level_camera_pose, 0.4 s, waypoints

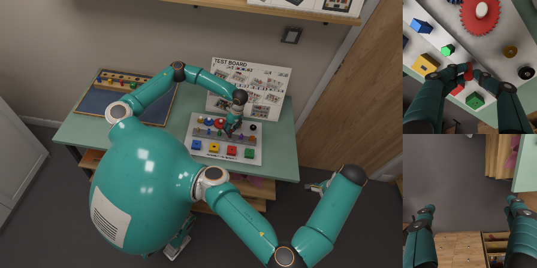R 448 811 300, 0 100 0, 17 0 98, 126, tips 0 -75 146, 12 74 147, -12 74 147. L 202 943 731, 0 100 -1, 84 0 54, 8, tips 0 13 145, 12 -11 146, -12 -12 146. Base. Camera 1824, 4 80 60, 100 -5 0
R612703325500600500517500598126t500500500i500500500m500500500 L550736433500600499584500554008t500500500i500500500m500500500 B500500500

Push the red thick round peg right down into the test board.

L550737433500600499584500554000t500490496i500508497m500508497
